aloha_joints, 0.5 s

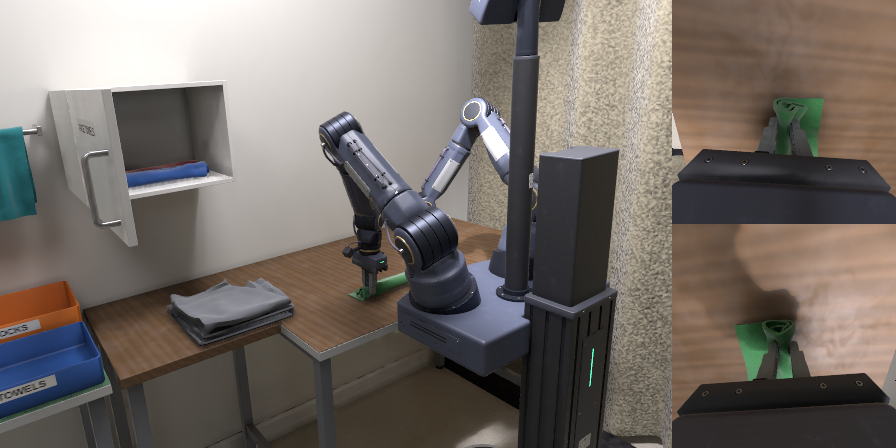R joints -1 49 7 111 -57 31 -35, 433 -138 29, 5 0 -100, -100 -3 -5, 17. L joints -10 53 6 109 -54 32 -25, 426 83 30, 5 1 -100, 100 4 5, 18. Torso joints 536. Base. Camera -718 958 665, 80 -53 -28, -57 -82 -6
[-0.181, 0.921, 0.099, 1.907, -0.934, 0.555, -0.439, 0.16, -0.015, 0.864, 0.124, 1.937, -0.988, 0.549, -0.605, 0.15, 0.536, 0.000, 0.000, 0.000]

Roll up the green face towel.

[0.003, 1.026, 0.301, 1.644, -0.636, 0.989, -0.802, 0.12, 0.118, 0.982, 0.297, 1.661, -0.671, 1.009, -0.937, 0.12, 0.536, 0.000, 0.000, 0.000]
